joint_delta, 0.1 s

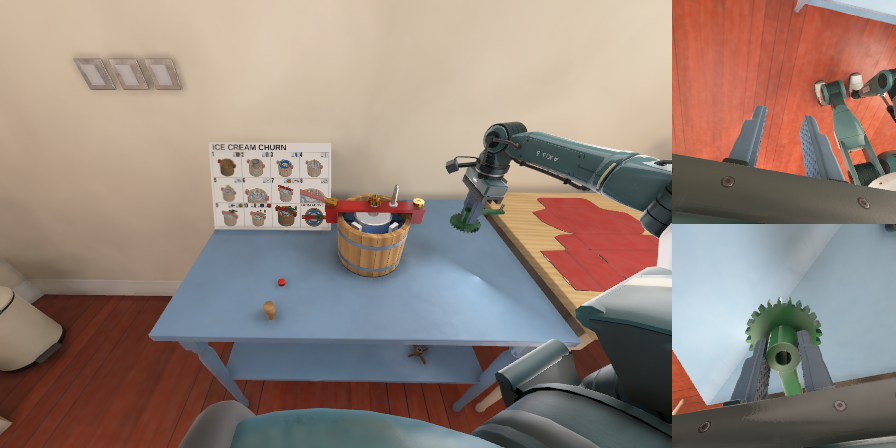R joints 92 76 -95 71 -88 86 109, 445 -567 174, 1 1 -100, 91 -41 1, 27. L joints 122 69 -101 111 107 -104 16, 387 330 331, 0 0 -100, -44 -90 0, 34. Torso joints 363. Base. Head -23 39. Camera 108 -34 562, 72 -30 -63, -39 -92 0

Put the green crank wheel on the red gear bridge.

R557460513518493571559490 L500501500500500500499500 B500500500 E500500
